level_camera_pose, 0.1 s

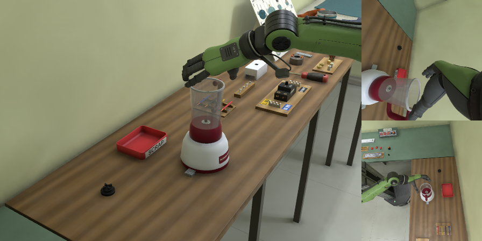R 73 399 936, -20 70 68, -96 0 -28, 96, tips 15 -12 123, 21 106 124, 4 106 125, -13 107 122. Base. Camera 656, 0 48 88, 100 0 0
R518600484480570568404500472096t500500500i500500500m500500500r500500500 B500500500

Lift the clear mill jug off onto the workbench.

R517606487480570568404500472096
